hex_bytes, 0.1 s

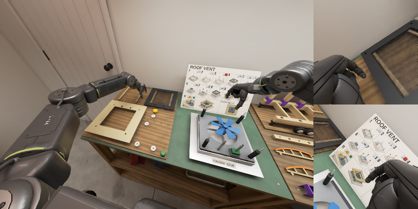R 343 314 359, -7 100 0, -7 0 100, 42, tips 13 2 105, 13 77 106, 5 37 62, -8 33 56, -18 32 50. L -92 463 609, 20 98 -6, -26 0 -96, 42, tips 13 -2 104, 13 -76 105, 6 -37 62, -8 -33 55, -18 -33 50. Base. Camera 542, 0 68 73, 100 0 0

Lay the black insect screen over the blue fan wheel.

9288BE8497F78198647AD8008008008008008008008008008008008008008008008008008008008008007A1800800800800800800800800800800800800800800800800800800
